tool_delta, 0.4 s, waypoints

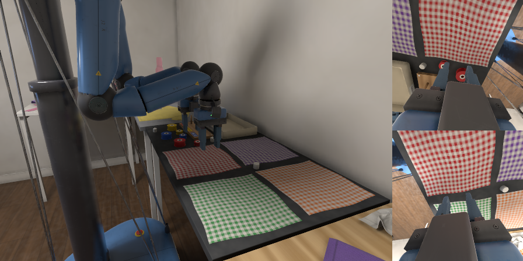R 42 283 686, 0 100 0, 94 0 33, 40. L -23 283 865, 0 100 0, -94 0 -34, 41. Base. Camera 1151, 0 32 95, 100 1 0

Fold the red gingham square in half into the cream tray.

R499498556500500499500 L500501556500500500500 B500500500
